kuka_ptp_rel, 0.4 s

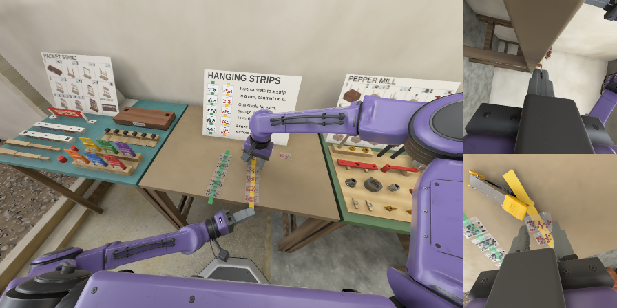R joints 125 16 48 94 -34 -73 97, 503 -65 804, 0 0 -100, -35 -94 0, 40. L joints 12 51 110 131 -88 12 20, 323 -49 762, 44 -90 0, 0 1 100, 2. Torso joints 594. Base. Camera 127 5 1306, 64 4 -76, 7 -100 0

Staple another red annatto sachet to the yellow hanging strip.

R: PTP_REL {A1 -1.60, A2 0.50, A3 1.33, A4 -0.39, A5 -1.55, A6 -0.82, A7 -1.86}
R: GRIP(61.8)
L: PTP_REL {A1 -0.10, A2 -0.01, A3 0.03, A4 -0.07, A5 -0.57, A6 -0.01, A7 0.50}
L: GRIP(0.0)
